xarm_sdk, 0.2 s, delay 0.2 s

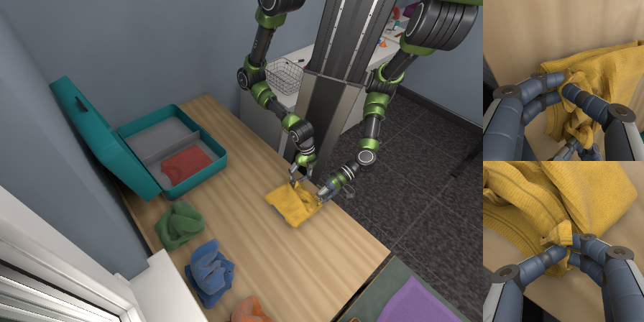R 254 22 44, 45 -6 -89, 37 -89 25, 0, tips 0 -5 140, 12 7 144, -12 6 144. L 293 141 46, 30 -25 -92, 74 -55 39, 0, tips 0 6 140, 12 -7 144, -12 -7 144. Base. Camera 944 71 942, -58 -27 -77, -46 89 3
right.set_servo_cartesian([253.9, 21.9, 44.0, 164.6, -22.4, 28.6])
right.set_gripper_position(0)
right.move_thumb(0.0, -4.9, 140.1)
right.move_index(11.5, 7.0, 143.8)
right.move_middle(-11.5, 6.3, 143.9)
left.set_servo_cartesian([292.5, 141.2, 45.8, 157.2, 1.2, 53.2])
left.set_gripper_position(0)
left.move_thumb(0.0, 5.6, 140.5)
left.move_index(11.5, -7.2, 144.2)
left.move_middle(-11.5, -7.2, 143.8)
base.move(0.0, 0.0, 0.0)

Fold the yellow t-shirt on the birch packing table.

right.set_servo_cartesian([256.2, 21.8, 42.7, 168.0, -18.8, 27.4])
right.move_thumb(0.0, -10.5, 143.2)
right.move_index(11.5, 10.5, 144.9)
right.move_middle(-11.5, 10.4, 144.5)
left.set_servo_cartesian([294.2, 140.0, 43.6, 160.8, 1.1, 53.3])
left.move_thumb(0.0, -3.3, 137.1)
left.move_index(11.5, 1.7, 140.2)
left.move_middle(-11.5, 0.8, 140.9)
base.move(0.1, 0.1, 0.0)
